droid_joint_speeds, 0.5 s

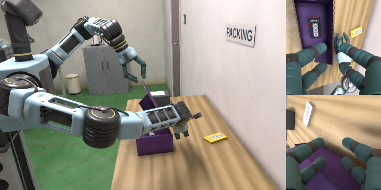R joints 71 32 -82 62 -60 50 -80, 630 -78 78, 22 72 -66, 9 -68 -72, 26, tips 19 -21 131, 19 21 131, -19 21 131, -19 -21 131. L joints 129 17 -103 97 -78 77 73, 485 -10 314, 43 -5 -90, 90 -10 43, 19, tips 19 17 131, 19 -18 131, -19 -18 131, -19 18 131. Torso joints 649. Base. Camera 322 -915 548, 18 93 -33, 97 -21 -7

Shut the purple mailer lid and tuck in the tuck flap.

[-0.03, 0.04, -0.01, 0.08, -0.02, -0.05, 0.03, 0.76, 0.000, 0.000, 0.000, 0.000, 0.000, 0.000, 0.000, 0.000, 0.000, 0.000, 0.000, 0.000, -0.04, -0.01, -0.04, 0.02, -0.05, -0.05, 0.03, 0.95, 0.000, -0.014, 0.000, 0.000, 0.010, 0.000, 0.000, 0.013, 0.000, 0.000, -0.016, 0.000, 0.000, 0.000, 0.000, 0.000]
